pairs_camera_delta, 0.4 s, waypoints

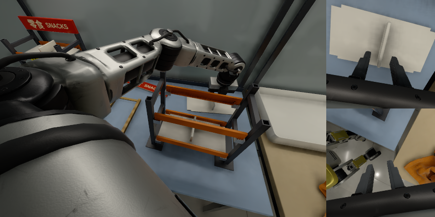R 326 138 207, -22 59 78, 90 -18 39, 28. L 258 -51 654, 2 53 85, 99 8 -7, 41. Base. Head 45 49. Camera 529, 0 -66 -75

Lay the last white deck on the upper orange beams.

R: position x=+0 y=+0 z=+0 rotation rx=+0.0 ry=+0.0 rz=-0.1 | L: position x=+2 y=+24 z=+37 rotation rx=+0.0 ry=+0.1 rz=+0.0 | base forward=+0 left=+0 turn_left=+0.0
